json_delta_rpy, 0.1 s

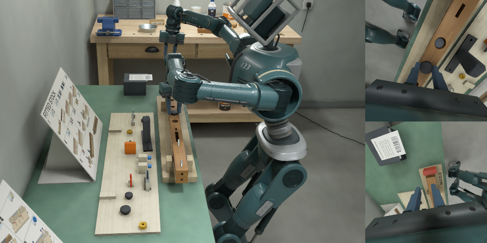R 373 -370 1082, 11 7 -99, -99 0 -10, 26. L 371 -36 976, -2 1 -100, 97 26 -1, 31. Base. Camera 489 1491 1733, -9 -88 -47, -100 8 3

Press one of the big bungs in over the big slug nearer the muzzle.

{"left": {"grip": 0.38}}
